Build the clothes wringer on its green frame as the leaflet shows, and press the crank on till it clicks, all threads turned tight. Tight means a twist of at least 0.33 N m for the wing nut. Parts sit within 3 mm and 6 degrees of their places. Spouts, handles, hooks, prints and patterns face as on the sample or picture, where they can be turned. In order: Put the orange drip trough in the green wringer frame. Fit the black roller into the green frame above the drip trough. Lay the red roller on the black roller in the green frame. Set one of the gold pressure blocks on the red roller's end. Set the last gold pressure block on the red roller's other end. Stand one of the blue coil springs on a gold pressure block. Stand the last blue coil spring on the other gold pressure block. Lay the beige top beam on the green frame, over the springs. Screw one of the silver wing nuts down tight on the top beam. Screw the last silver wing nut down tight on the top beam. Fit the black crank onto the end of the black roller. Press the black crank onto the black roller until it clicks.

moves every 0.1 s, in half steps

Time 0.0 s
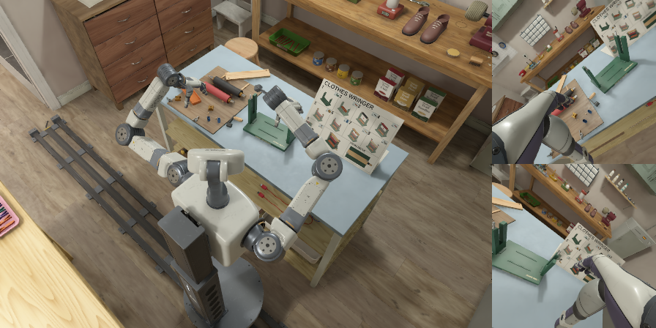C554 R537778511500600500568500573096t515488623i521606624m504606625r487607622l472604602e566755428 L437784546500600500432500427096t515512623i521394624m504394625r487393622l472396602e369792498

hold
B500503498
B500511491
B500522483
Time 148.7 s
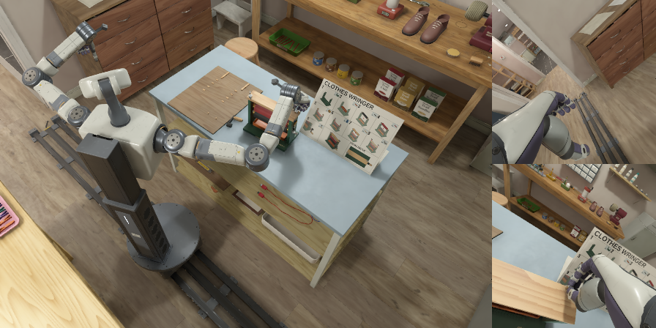C554 R554806552493600507574500568002t516539622i521553623m505559624r488556621l472558609e506783460 L289795641498600500570501429074t515498624i521409625m504409625r488409622l472407608e251776569

R505500509500568500500t504529485i499488494m500490496
R505500509500568500500i498489495
R506500507500568500500t505532483r500494497
R509500506499568502500t506532482i499489495m500489495r501492497e506476541
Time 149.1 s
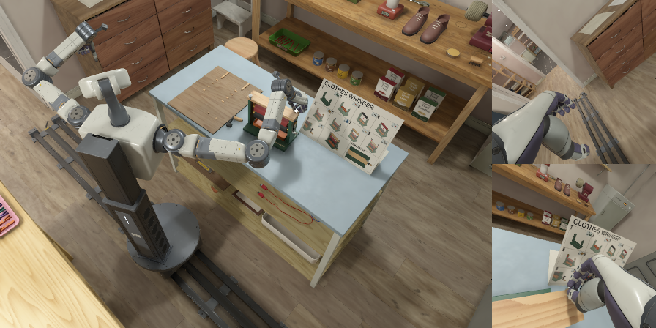C554 R555805553498600510595499530002t514538623i522551622m505559624r488558622l472558609e507781465 L289795641498600500570501429074t515498624i521409625m504409625r488409622l472407608e251776569

R509500506501568503500i498491495r501491496e504470545
R511500504499568502500t508533482
R510500502500562500500t509534481i500493496m500489495
R510502502500552500500t511535481i500495498r501488495
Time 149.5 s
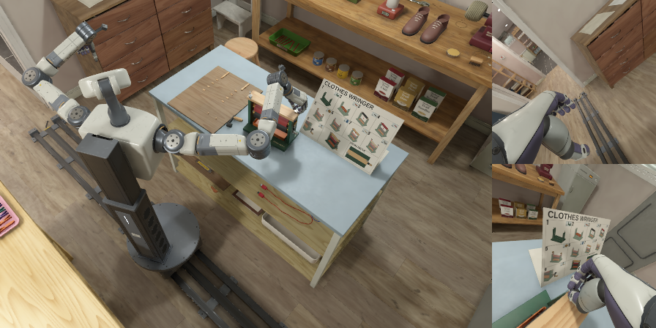C554 R556805553502599510599499488003t510536623i520548620m504560625r487562623l472558609e508776473 L289795641498600500570501429074t515498624i521409625m504409625r488409622l472407608e251776569

R508502501500536500500i500497499
R507502498499520502500t514536481
Rr501486494
Rt515536480i500498499
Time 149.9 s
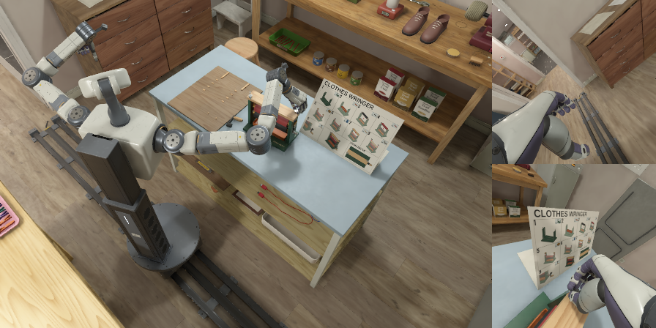C554 R556805554504599510597499474003t509536623i520547621m504560625r487563623l472558609e508775476 L289795641498600500570501429074t515498624i521409625m504409625r488409622l472407608e251776569

Ri500499499
R504502500499502502500t511525490i500499500m500492497r501491497
R504502500499496502500t502506498i500499500m500498499r500498499
R503502499499488502500t500498500i500501500m500502500r500501500l500502500
R503500499499482502500t500497500i500504500m500504500r500504500l500504500
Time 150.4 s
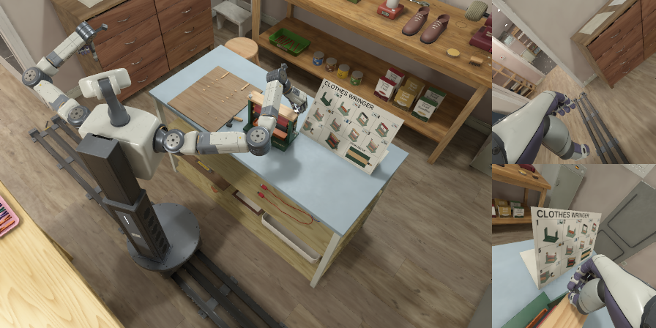C554 R556805554504599510598499480006t508533623i520548621m504560625r487563623l472559609e508775475 L289795641498600500570501429074t515498624i521409625m504409625r488409622l472407608e251776569

R501500498499482502500t501493500i500509501m500508500r500506500l500509500
Rt504493500i500512503m500505500r500505499l500509500
R498498499t505494501i501512503r500502499
R500490500t504498501i501509503m500501501r500500499
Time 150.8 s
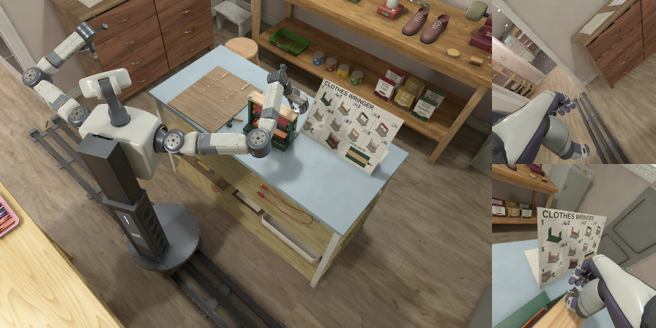C554 R556805553502599510599499486023t513526623i521562624m504566625r487569622l472569609e508776473 L289795641498600500570501429074t515498624i521409625m504409625r488409622l472407608e251776569

R500480500499500502500t503500501i501506502r500499500
R500468500r500499500
R500462500
R500464500i500501500
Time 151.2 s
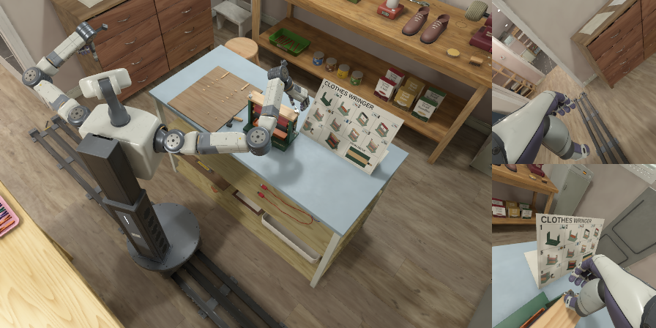C554 R556799553501599510599500486025t515526624i521566625m504567626r487568622l472569609e508775475 L289795641498600500570501429074t515498624i521409625m504409625r488409622l472407608e251776569

R500474500
hold
hold
hold
B500499499
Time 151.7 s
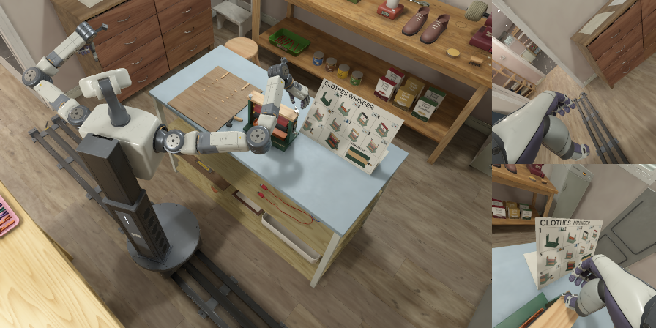C554 R556796553501599510599500486026t515526624i521566625m504567626r487568622l472569609e508774476 L289795641498600500570501429074t515498624i521409625m504409625r488409622l472407608e251776569

B498495495
B494488488
B490479480
B487471473
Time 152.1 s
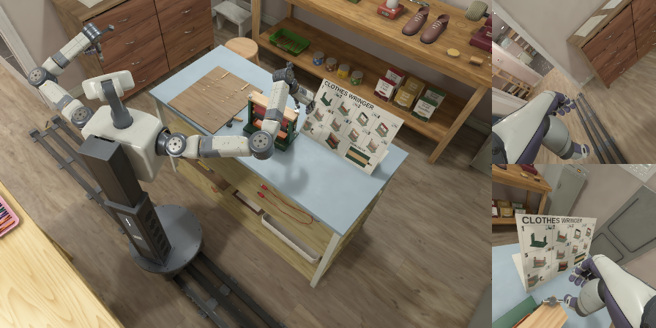C554 R564796541502600510598500482026t515526624i521566625m504567626r487568622l472569609e511774468 L300795640498600500567501426074t515498624i521409625m504409625r488409622l472407608e258776569

R507504494 B484463466
B482456459
B481450454
B480444450
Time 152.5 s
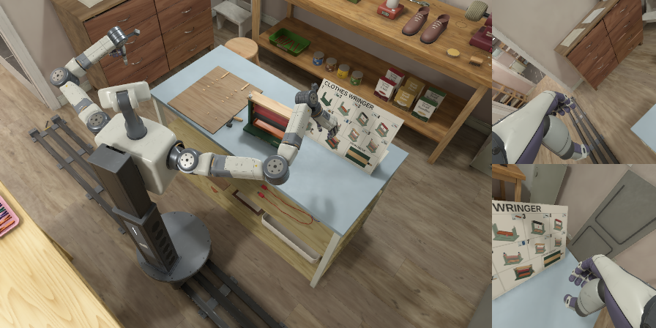C554 R586796502503599509595500470026t515526624i521566625m504567626r487568622l472569609e523774438 L337795633498600500558501418074t515498624i521409625m504409625r488409622l472407608e283776568

B481438445
B483434442
B485432441
B487429440
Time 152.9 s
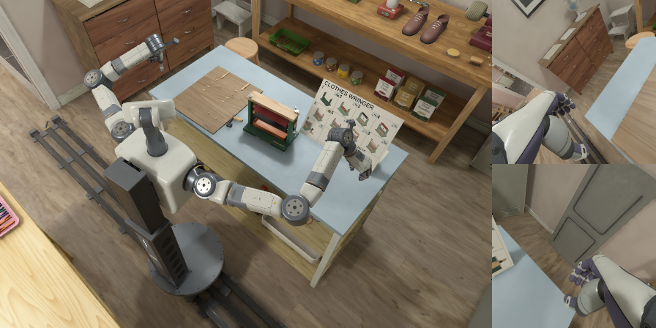C554 R612797447505599509589500454026t515526624i521566625m504567626r487568622l472569609e538774395 L388795619498600500543501410074t515498624i521409625m504409625r488409622l472407608e323776564

B491430441
B494430441
B497434444
B500437447
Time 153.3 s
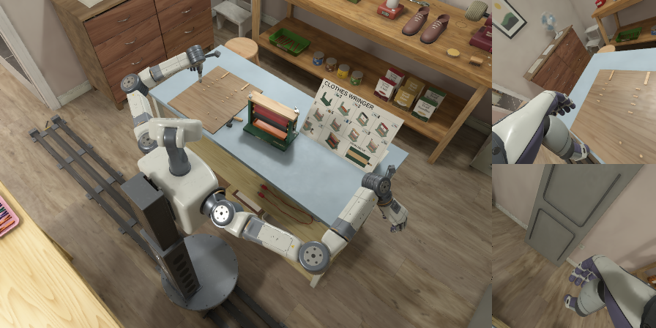C554 R631797392506599508580500439026t515526624i521566625m504567626r487568622l472569609e549774353 L440795599498600501527501404074t515498624i521409625m504409625r488409622l472407608e367776556

B503444452
B504450456
B505457462
B505465468
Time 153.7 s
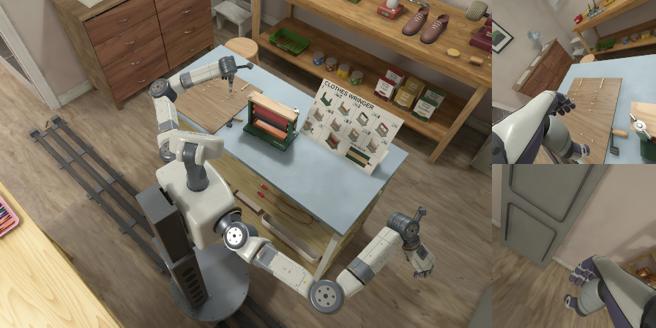C554 R641797354507599508572500430026t515526624i521566625m504567626r487568622l472569609e555774322 L477795582498600501515502401074t515498624i521409625m504409625r488409622l472407608e401776548

B504474476
B504481483
B503490491
hold
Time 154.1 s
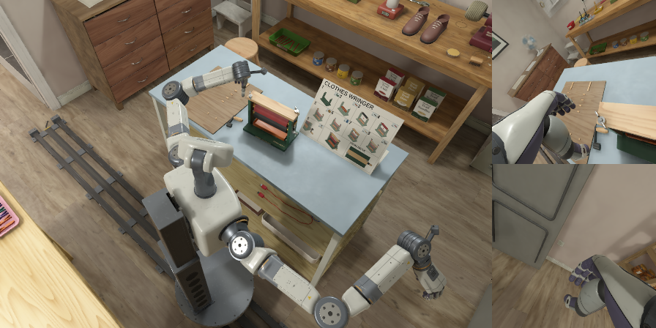C554 R644797340507599507568500427026t515526624i521566625m504567626r487568622l472569609e557774311 L490795576498600501510502401074t515498624i521409625m504409625r488409622l472407608e415776544

hold
hold
hold
hold
